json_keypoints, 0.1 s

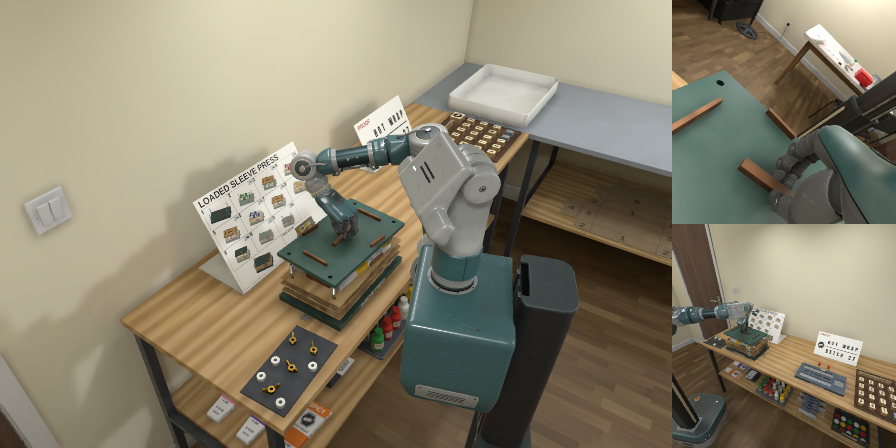R 343 -435 179, -1 1 -100, -97 26 2, 7, tips 16 37 123, 23 59 125, 6 58 124, -10 43 55, -22 42 51. Base. Camera 81 629 1062, 20 -76 -61, -97 -25 0
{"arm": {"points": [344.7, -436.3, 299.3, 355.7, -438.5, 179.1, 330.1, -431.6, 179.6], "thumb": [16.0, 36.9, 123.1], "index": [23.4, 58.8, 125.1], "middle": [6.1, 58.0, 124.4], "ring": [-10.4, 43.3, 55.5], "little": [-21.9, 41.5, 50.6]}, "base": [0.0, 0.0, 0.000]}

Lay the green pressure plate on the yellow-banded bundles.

{"arm": {"points": [344.3, -435.9, 300.6, 352.2, -437.4, 180.4, 332.9, -432.2, 180.8], "thumb": [17.3, 57.2, 114.8], "index": [22.0, 49.0, 120.7], "middle": [5.4, 46.6, 118.5], "ring": [-10.7, 43.6, 55.2], "little": [-21.4, 41.5, 50.6]}, "base": [0.1, 0.1, 0.000]}
